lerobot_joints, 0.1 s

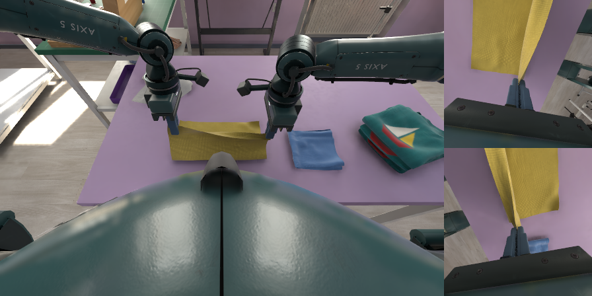R joints 93 39 -102 112 -91 80 -17, 401 -131 915, -2 0 -100, 100 0 -2, 2. L joints 112 28 -126 104 -66 66 -29, 407 126 925, -17 0 -99, -99 0 17, 2. Torso joints 396. Base. Head 0 57. Camera 99 0 1310, 54 0 -84, 0 -100 0
{"right_j1.pos": 92.8, "right_j2.pos": 38.8, "right_j3.pos": -102.4, "right_j4.pos": 112.5, "right_j5.pos": -90.7, "right_j6.pos": 79.6, "right_j7.pos": -16.7, "right_grip.pos": 2, "left_j1.pos": 112.2, "left_j2.pos": 28.4, "left_j3.pos": -126.1, "left_j4.pos": 104.0, "left_j5.pos": -65.7, "left_j6.pos": 66.3, "left_j7.pos": -28.5, "left_grip.pos": 2, "t1.pos": 395.9, "forward.pos": 0.0, "left.pos": 0.0, "turn_left.pos": 0.0, "pan.pos": -0.1, "tilt.pos": 57.3}

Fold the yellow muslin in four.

{"right_j1.pos": 91.7, "right_j2.pos": 36.7, "right_j3.pos": -102.2, "right_j4.pos": 106.7, "right_j5.pos": -89.3, "right_j6.pos": 79.8, "right_j7.pos": -20.5, "right_grip.pos": 0, "left_j1.pos": 108.7, "left_j2.pos": 26.6, "left_j3.pos": -125.0, "left_j4.pos": 95.9, "left_j5.pos": -62.5, "left_j6.pos": 69.9, "left_j7.pos": -34.5, "left_grip.pos": 0, "t1.pos": 396.1, "forward.pos": 0.0, "left.pos": 0.0, "turn_left.pos": 0.0, "pan.pos": -0.1, "tilt.pos": 57.2}
